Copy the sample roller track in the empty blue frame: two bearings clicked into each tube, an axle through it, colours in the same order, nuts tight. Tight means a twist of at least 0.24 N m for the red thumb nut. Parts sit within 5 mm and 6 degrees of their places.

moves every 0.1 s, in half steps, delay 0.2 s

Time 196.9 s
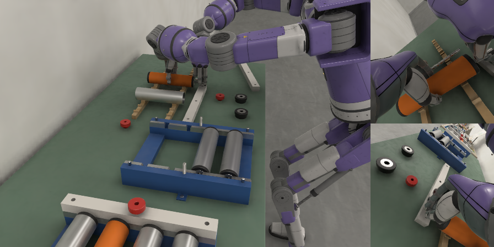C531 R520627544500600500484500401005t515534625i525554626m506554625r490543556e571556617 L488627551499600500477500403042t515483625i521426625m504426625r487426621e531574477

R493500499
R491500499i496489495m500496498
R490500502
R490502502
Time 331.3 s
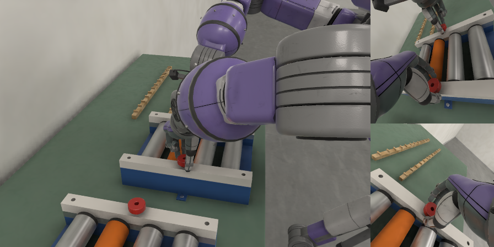C531 R515613451500600500505500600037t515521624i524573625m506573625r490540566e549533482 L504614395500600500534500406037t515480625i524428625m506427625r490460566e537530313

R500500500500454500500 L500500500500454500500e497540477
R500500500500454500500 L498500501501454502500e493552479
R500500500500448500500 L498500501500446500500e488554488
R500500500498424501500 L498500501500422500500e476552510
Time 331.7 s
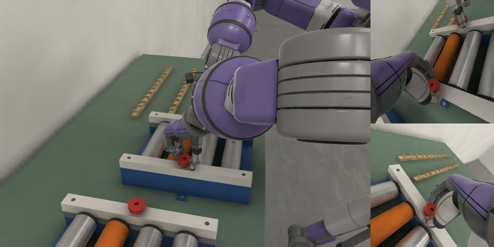C531 R515613452500600500470500596037t515521624i524573625m506573625r490540566e552532486 L504614395500600499564499423037t515480625i524428625m506427625r490460566e537531312

R500500500498404501500 L498498501500402500500
R503500501500396500500e565522588 L499498503501394502500e452502577
R503500501500400500500e571538592 L501500502499400503500
R501502502498418501500e566536574 L501500502498418501500
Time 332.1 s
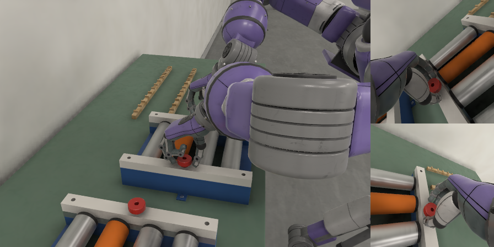C531 R515613451500600500421500562037t515521624i524573625m506573625r490540566e559530496 L504613395501600500596499474037t515480625i524428625m506427625r490460566e532540315

R500500500498442501500e550536551 L502502499497442499500
R499500498498472501500 L502502499497470499500
hold
R500500500500500500500 L500500500
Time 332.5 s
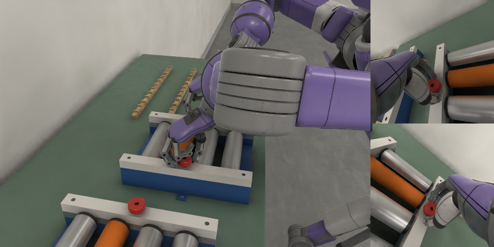C531 R516613452500600500401500512037t515521624i524573625m506573625r490540566e572537511 L504613396500600500596500527037t515480625i524428625m506427625r490460566e525540330

Rt500504500i500497500m500497500 Lt500496500i500503500m500504500
Rt500505500i500496500m500496500 Lt500494500i500504500m500505500
Rt500505500m500496500 Lm500505500
Rt500499500i500496500m500496500 Lt500495500i500504500m500504500
